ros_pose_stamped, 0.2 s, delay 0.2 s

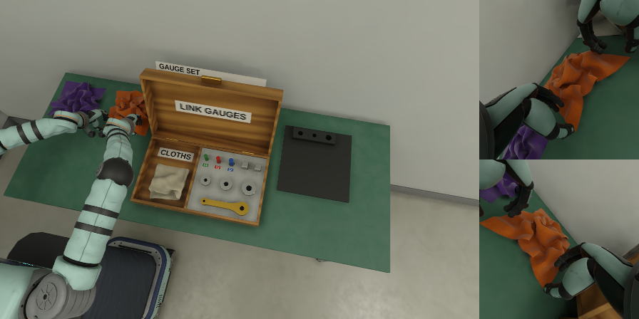R 648 -89 53, -1 0 -100, 99 11 -1, 34, tips 13 16 104, 18 62 105, 4 63 105. L 642 57 49, -1 0 -100, -99 10 1, 34, tips 12 -16 104, 18 -63 105, 3 -63 105. Base. Camera 196 -626 1107, 35 7 -93, 20 -98 0
right_pose: {position: {x: 0.6484, y: -0.0894, z: 0.0530}, orientation: {x: -0.668, y: -0.744, z: 0.003, w: 0.003}}
right_gripper: {position: 0.0340}
right_thumb: {thumb_x: 0.0127, thumb_y: 0.0159, thumb_z: 0.1042}
right_index: {index_x: 0.0177, index_y: 0.0624, index_z: 0.1048}
right_middle: {middle_x: 0.0035, middle_y: 0.0628, middle_z: 0.1049}
left_pose: {position: {x: 0.6418, y: 0.0568, z: 0.0494}, orientation: {x: 0.671, y: -0.742, z: -0.006, w: 0.004}}
left_gripper: {position: 0.0336}
left_thumb: {thumb_x: 0.0122, thumb_y: -0.0164, thumb_z: 0.1042}
left_index: {index_x: 0.0179, index_y: -0.0626, index_z: 0.1053}
left_middle: {middle_x: 0.0033, middle_y: -0.0627, middle_z: 0.1048}
base: {forward: 0.0000, left: 0.0000, turn_left: 0.000}

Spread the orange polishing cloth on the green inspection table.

right_pose: {position: {x: 0.6731, y: -0.0898, z: 0.0178}, orientation: {x: -0.669, y: -0.744, z: -0.001, w: 0.000}}
right_gripper: {position: 0.0339}
right_thumb: {thumb_x: 0.0128, thumb_y: 0.0157, thumb_z: 0.1042}
left_pose: {position: {x: 0.6670, y: 0.0550, z: 0.0174}, orientation: {x: 0.671, y: -0.742, z: -0.001, w: 0.000}}
left_gripper: {position: 0.0338}
left_thumb: {thumb_x: 0.0123, thumb_y: -0.0163, thumb_z: 0.1042}
base: {forward: 0.0000, left: 0.0001, turn_left: 0.000}
